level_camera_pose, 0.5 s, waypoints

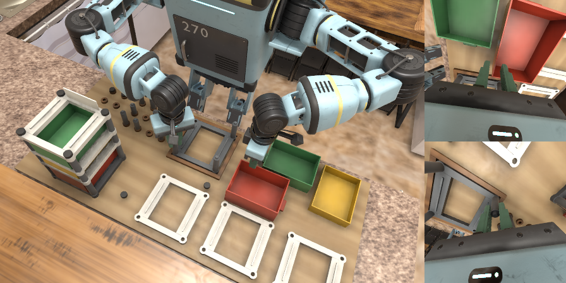R -75 755 501, 0 100 0, -94 0 -34, 17. L 158 738 435, 0 100 0, -43 0 -90, 24. Base. Camera 845, 4 83 56, 100 -5 0
R481689375500600500406500466017 L540685359500600500457500410024 B500500500

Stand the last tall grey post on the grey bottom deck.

R481689375500600500406500466031
